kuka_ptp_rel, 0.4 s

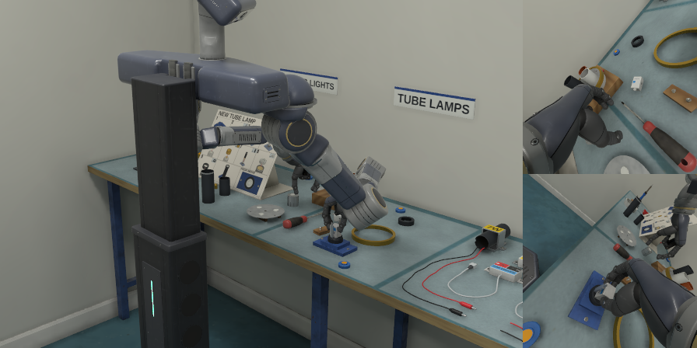R joints 19 44 -62 62 71 -69 -65, 499 -5 72, 0 0 -100, -1 100 0, 22, tips 16 28 124, 24 65 125, 6 65 125, -10 43 56, -22 42 50. L joints 47 55 -79 67 54 -48 0, 618 241 104, 0 0 -100, -95 32 0, 54, tips 15 -12 124, 24 -81 125, 6 -81 125, -10 -40 66, -21 -39 59. Torso joints 680. Base. Camera -927 -1222 858, 64 70 -31, 74 -68 0

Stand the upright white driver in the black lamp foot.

R: GRIP(29.3)
R: SET_thumb({thumb_x -1.7, thumb_y -22.3, thumb_z 5.7})
R: SET_index({index_x 1.4, index_y 14.7, index_z 3.1})
R: SET_middle({middle_x 0.2, middle_y 13.5, middle_z 3.4})
L: GRIP(54.1)
